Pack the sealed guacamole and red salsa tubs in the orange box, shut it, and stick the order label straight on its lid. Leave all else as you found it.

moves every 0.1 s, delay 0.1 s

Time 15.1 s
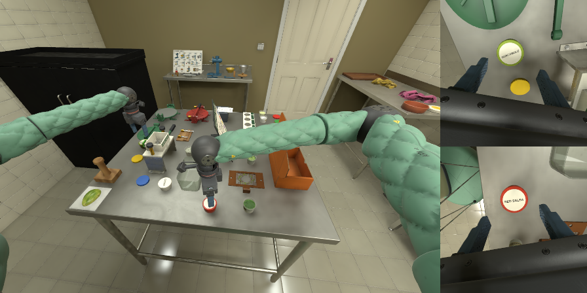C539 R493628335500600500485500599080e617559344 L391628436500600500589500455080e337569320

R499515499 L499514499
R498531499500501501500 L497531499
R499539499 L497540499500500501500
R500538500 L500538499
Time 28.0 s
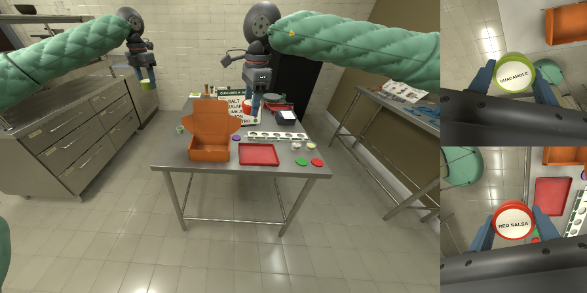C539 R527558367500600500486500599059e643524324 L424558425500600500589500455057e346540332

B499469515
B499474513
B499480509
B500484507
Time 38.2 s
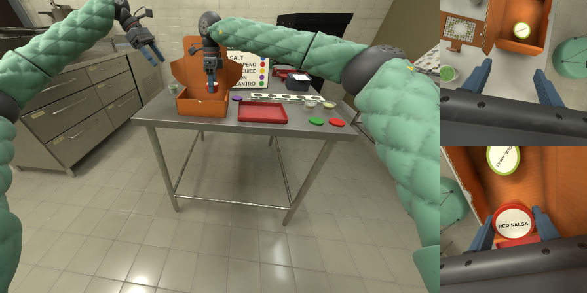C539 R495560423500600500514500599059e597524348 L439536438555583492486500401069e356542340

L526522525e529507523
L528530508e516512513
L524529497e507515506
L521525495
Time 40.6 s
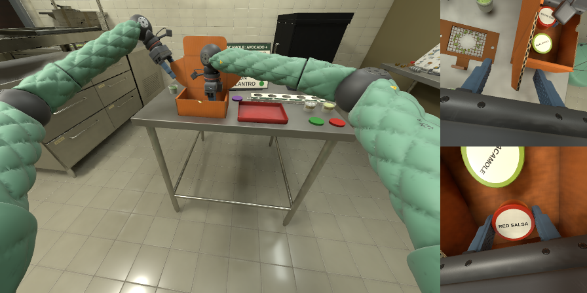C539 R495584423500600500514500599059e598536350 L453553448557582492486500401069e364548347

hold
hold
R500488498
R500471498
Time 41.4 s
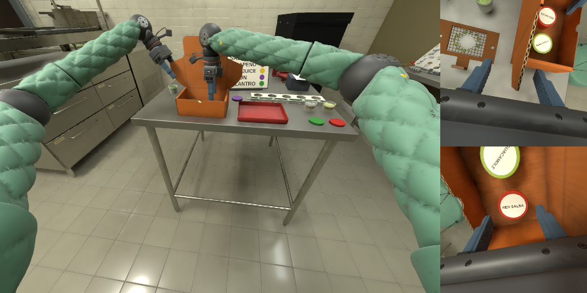C539 R495565423500600500514500599070e597528349 L453553448557582492486500401069e364548347

R535461496502500518500e545506487
R543469495503500522500
R546474494503500524500
R547475494503500525500
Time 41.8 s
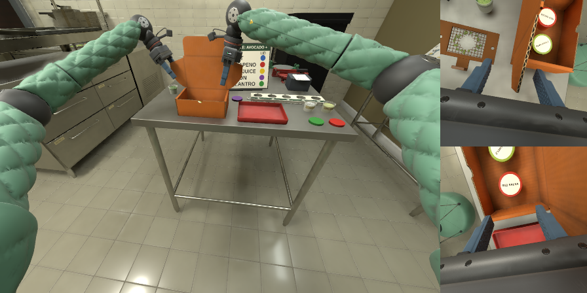C539 R509551421474596505515499599070e615528342 L453553448557582492486500401069e364548347

R545475495503500525500
R544475496503500526500
R541477507502500523500
R531484526502500515500
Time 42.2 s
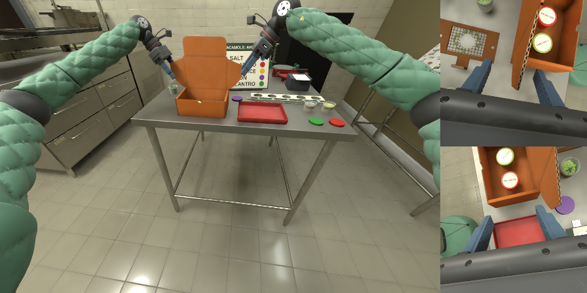C539 R528540420441580509515500599070e640542331 L453553448557582492486500401069e363548347

R512495538501500508500
R494507541
R480519531
R472527516
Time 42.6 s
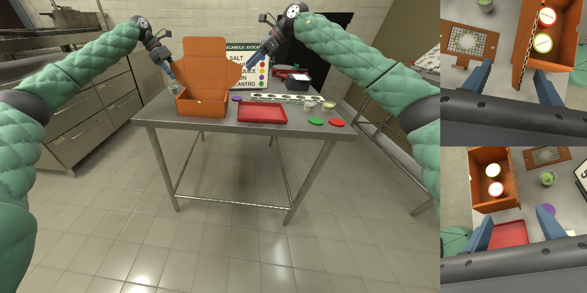C539 R531540435432573510515500599070e638547332 L453553448557582492486500401069e363548347

R473527505
R478523501
R486514500
R493506499
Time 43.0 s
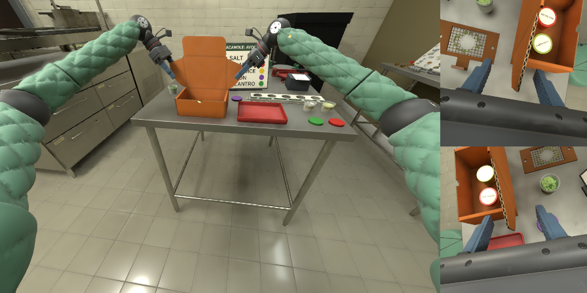C539 R521551438433573510515500599070e631552337 L453553448557582492486500401069e363548347

hold
hold
hold
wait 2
R502498500
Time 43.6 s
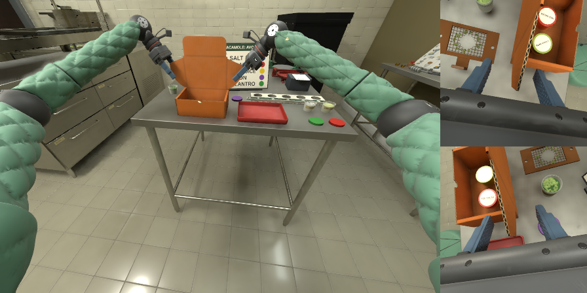C539 R520552439433573510515500599070e630553338 L453553448557582492486500401069e363548347

hold
R501498499
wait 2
R500498497500500500460 L501498499500501500460
R500498497500500500460 L500498499500501500460
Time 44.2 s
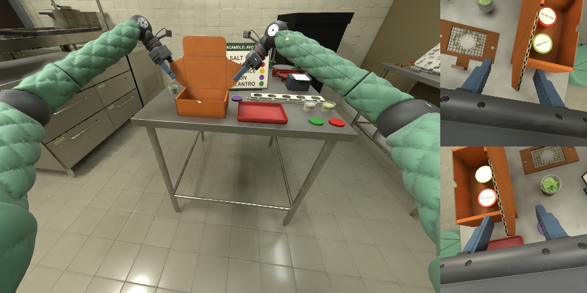C539 R520552439433573510515500599070e630553338 L453553448557582492486500401069e363548347

R500498497500500501460 L500498499500500500460
R500499498500500501460 L500498499500499500460
R500499497500504500460e499500500 L501498497500495500500
R500498496500510500500 L501498495500490500500e496504497
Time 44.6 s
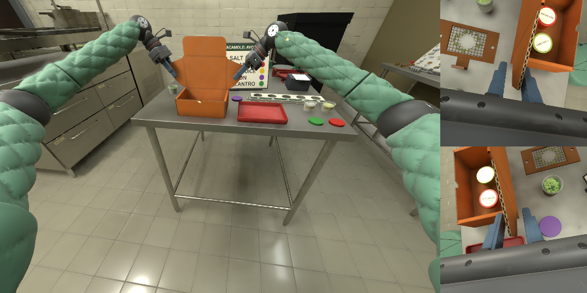C539 R520552438432573510515500599030e630553337 L453553448557582492486500401012e363548347

R500497493500518500500 L500498492500483500500e487501490
R498496491500523500500 L501498491500477500500
R497499489500528500500 L502499489500472501500
R496498490500531500500 L504497488500469501500
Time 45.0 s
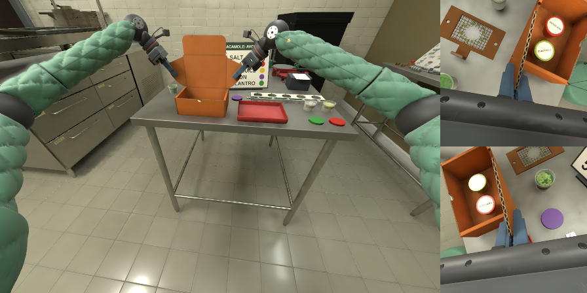C539 R519551436438573529542500591003e636548333 L452552446557581508514499401002e356548342

R495498491500531500500 L505498488500469501500
R494498492500531500500e495481502 L506499489500469501500e490493489
R493498493500531499500e488483506 L507499490500470501500e495490495
R492499494500530500500e482485510 L508499491500470501500
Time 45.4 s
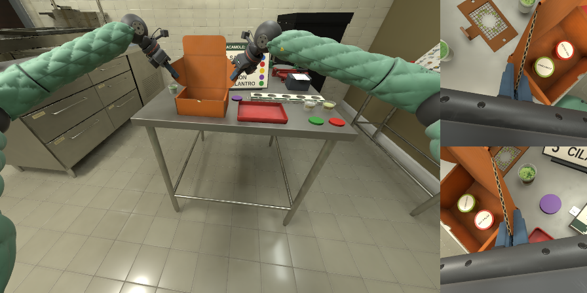C539 R516552433457573553578500562003e640539330 L454552441548582533557499418002e348546334

R492499495500530500500e476484513 L509499492500471501500
R492499496499529500500e471484515 L510499493500471501500
R492498497499527500500 L510498494500473501500
R492498497500527500500 L510498495500474501500
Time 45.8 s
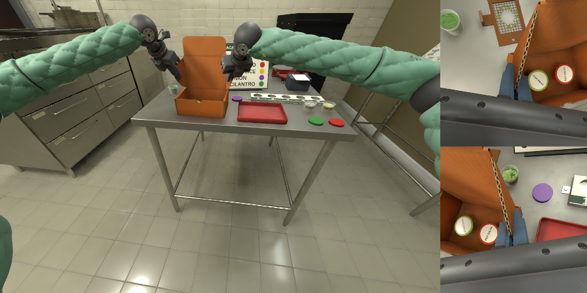C539 R513552431484573567597500523003e633531334 L458553439529582550587500450002e347542333

R492498498500525500500 L509498496500476501500
R493498499500523500500 L509498497500478500500
R495499499501518500500 L508499497502482500500
R496500498504514500500 L506500496504486500500e509498508
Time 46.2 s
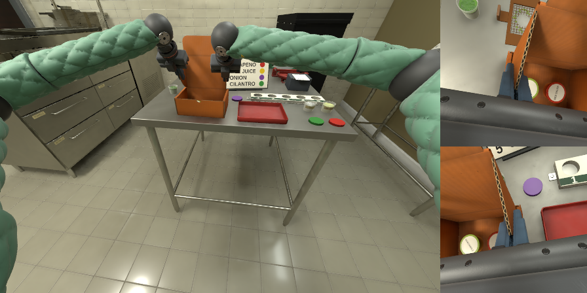C539 R510552431508572568599500488003e621525339 L461552437510582557598500483002e353538338

R498501495508508499500 L503502494509493499500e500502500
R499502492513503498500 L501504493513498498500
R499505491517500498500 L500506492517500498500
R499506491519500497500e502507501 L500507492520500498500
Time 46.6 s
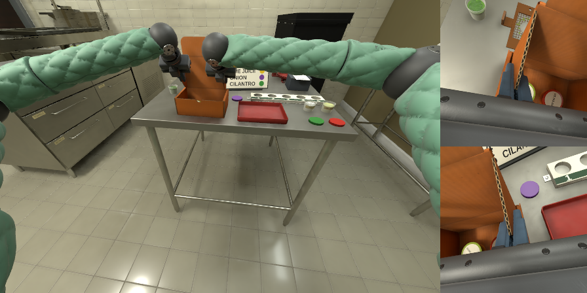C539 R508553429516561577598501478003e617524341 L462554435507572569600499492002e352538337

R500508492519500497500e502506501 L500509492520500498500
R500508492519500498500 L500509493519500498500
R500507494516500498500 L501507494516500498500
R500505495512500499500 L501505496512500499500
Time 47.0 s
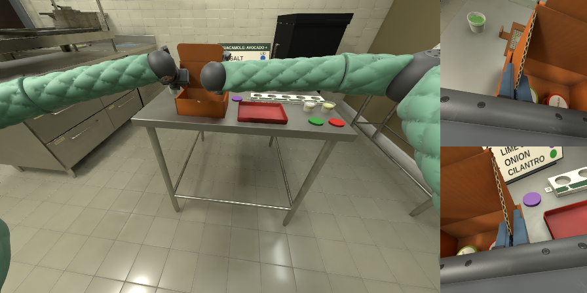C539 R508557426518537591598503479003e619525340 L461558433509550586600497491002e345546331

R500502497507500500500 L501502497507500500500
R501500498502500500500
R501498498
hold
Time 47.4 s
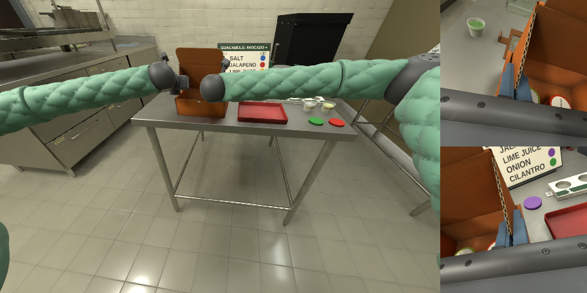C539 R508559425519529594598503479003e619527341 L461560432510542590600496491002e343550329

L501498499500500500540
L501498499500500500540
L501498499500499501540
L501498499500499501540
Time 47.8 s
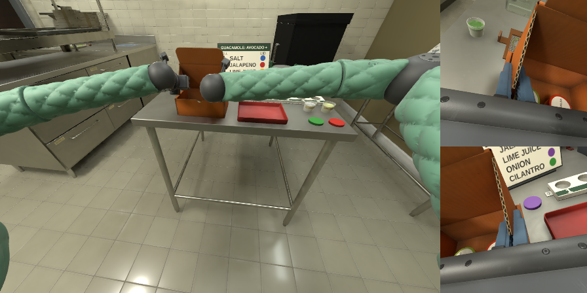C539 R508559425519530594598503479003e619527341 L461560432510542590599496491019e343550329

L501498499500500500528
hold
L500497496
L499490483
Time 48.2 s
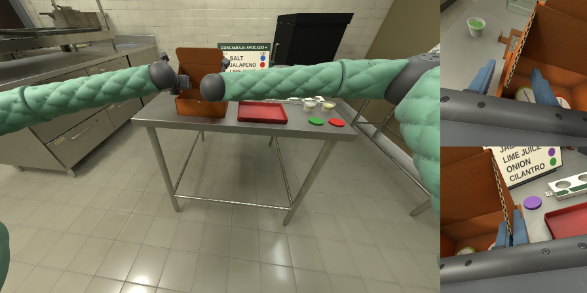C539 R508558425519530594598503479003e619527341 L461560432510543590600496491057e343549329

L497482471500501501500e492492490
L495475472497507505500
L493471480493513510500
L490469491490518513500
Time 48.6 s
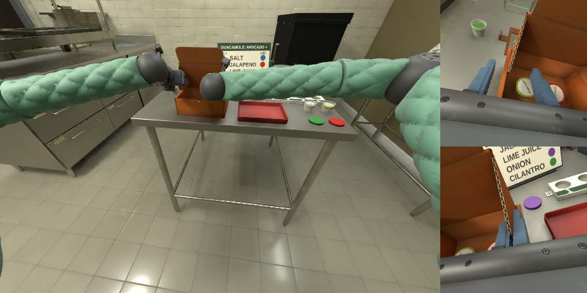C539 R508558425519530594598503479003e619527341 L459552422513546588599501484057e339545325

L490469498488521514500
L488468501488522515500
L489469500488522515500
L490468500488523516500
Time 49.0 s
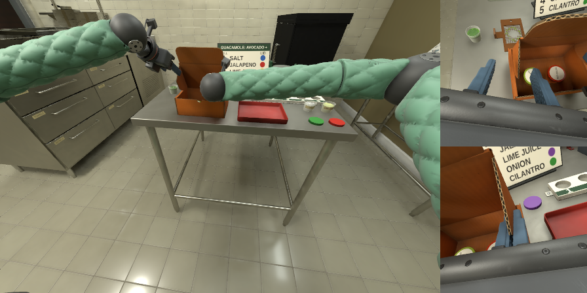C539 R508558425519530594598503479003e619527341 L454539422526563573588516455057e336538320

L493470500488523515500
L497473501489522515500e518480517
L502475503489522516500
L508477504489522516500
